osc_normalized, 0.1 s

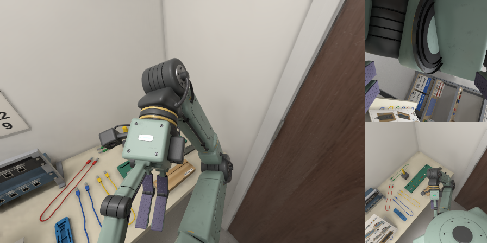R 302 14 355, -77 36 -52, -49 20 85, 120. Base. Camera 240 -26 565, 79 -25 -57, -30 -95 0

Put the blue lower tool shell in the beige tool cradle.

[0.059, 0.125, -0.104, -0.151, 0.010, -0.100, -1.00, 0.000, 0.000, 0.000]
